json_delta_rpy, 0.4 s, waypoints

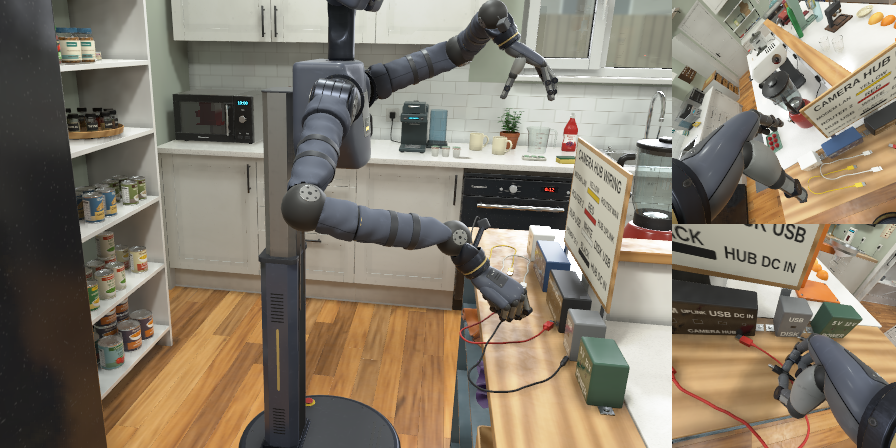R 489 -408 44, 16 30 -94, 88 -48 0, 0, tips 18 37 105, 19 56 107, 6 45 63, -10 43 55, -22 42 51. L 537 9 477, 0 0 -100, -100 0 0, 96, tips 15 12 123, 21 -106 124, 4 -106 125, -13 -107 122, -28 -104 102. Base. Camera 310 -1582 607, -16 94 -30, 99 17 1

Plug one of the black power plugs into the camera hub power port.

{"right": {"position": {"x": 7.8, "y": 19.0, "z": 5.0}, "rotation": {"roll": 0.0, "pitch": -0.1, "yaw": -18.1}, "thumb": {"thumb_x": 3.8, "thumb_y": 23.8, "thumb_z": -16.2}, "index": {"index_x": 5.3, "index_y": -22.0, "index_z": -16.2}, "ring": {"ring_x": -0.1, "ring_y": 0.3, "ring_z": -0.2}, "little": {"little_x": 0.4, "little_y": 0.0, "little_z": 0.0}}, "left": {"position": {"x": 0.0, "y": 0.3, "z": -0.1}}, "base": {"forward": 0.1, "left": 0.0, "turn_left": 0.0}}
